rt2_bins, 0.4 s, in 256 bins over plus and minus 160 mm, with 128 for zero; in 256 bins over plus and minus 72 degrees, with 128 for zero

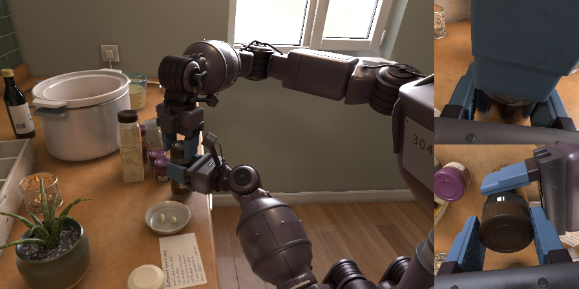R 686 -179 138, 1 1 -100, -78 63 0, 51. L 690 -183 86, 84 -54 -4, -54 -84 -1, 52. Camera 673 437 484, -10 -87 -48, -99 10 4

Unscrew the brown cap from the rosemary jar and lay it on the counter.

0 128 128 128 128 128 209 144 127 127 128 128 128 116 138
